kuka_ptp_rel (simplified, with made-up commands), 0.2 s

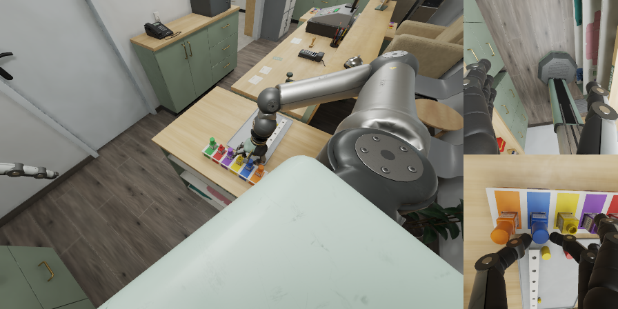R joints 88 80 -109 135 -70 -17 117, 340 -335 976, 7 4 -100, 91 41 8, 24, tips 0 -22 145, 23 78 145, 0 20 146, -23 78 145. L joints 144 40 -132 110 -75 35 -121, 491 268 1254, 0 0 -100, 0 -100 0, 126, tips 0 76 145, 23 -74 147, 0 -74 147, -23 -74 147. Torso joints 864. Base. Head -38 57. Camera 110 -44 1577, 43 -34 -84, -62 -79 0

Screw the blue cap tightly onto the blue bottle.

R: PTP_REL {A1 1.49, A2 3.00, A3 1.69, A4 -1.94, A5 -1.52, A6 3.63, A7 -9.15}
R: GRIP(25.8)
R: SET_index({index_x 0.0, index_y 7.1, index_z -3.9})
R: SET_ring({ring_x 0.0, ring_y 8.4, ring_z -4.2})
L: PTP_REL {A1 0.00, A2 -0.05, A3 0.03, A4 0.00, A5 0.00, A6 0.02, A7 0.05}
